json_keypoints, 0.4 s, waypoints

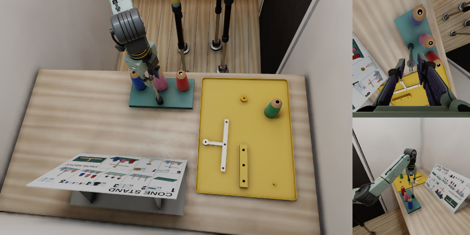R 727 -244 220, 0 1 -100, -81 58 1, 28. Base. Camera 1160 -118 938, -36 -7 -93, 8 99 -11
{"arm": {"points": [727.0, -245.5, 340.3, 746.4, -257.8, 220.1, 707.3, -230.0, 220.5]}, "base": [0.0, 0.0, 0.000]}

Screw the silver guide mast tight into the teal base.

{"arm": {"points": [727.8, -246.0, 341.4, 750.4, -240.2, 221.3, 703.5, -250.1, 221.5]}, "base": [0.7, -0.2, 0.000]}
